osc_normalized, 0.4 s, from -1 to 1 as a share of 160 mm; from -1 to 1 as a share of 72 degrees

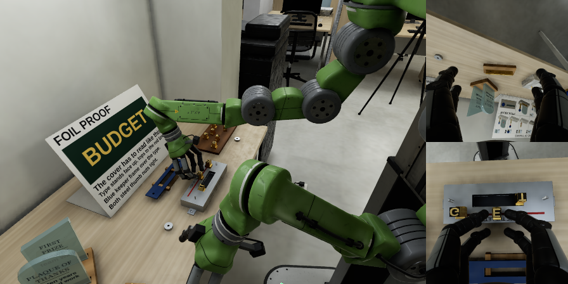R 525 -192 871, -42 14 -90, 33 94 -1, 25, tips 19 -21 147, 18 20 146, -18 20 146, -18 -20 146. L 481 227 986, 47 3 -88, -7 100 0, 126, tips 18 74 147, 18 -74 147, -18 -74 147, -18 74 147. Base. Camera 415 487 1478, 5 -82 -57, -100 -6 -1

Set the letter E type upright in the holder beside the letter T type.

[0.004, 0.008, 0.125, -0.005, -0.036, 0.055, 0.60, 0.000, 0.000, 0.000, 0.000, 0.000, 0.000, 0.000, 0.000, 0.000, 0.000, 0.000, 0.000, 0.000, 0.000, 0.000, 0.000, 0.000, 0.000, -1.00, 0.000, 0.000, 0.000, 0.000, 0.000, 0.000, 0.000, 0.000, 0.000, 0.000, 0.000, 0.000, 0.000, 0.000, 0.000]
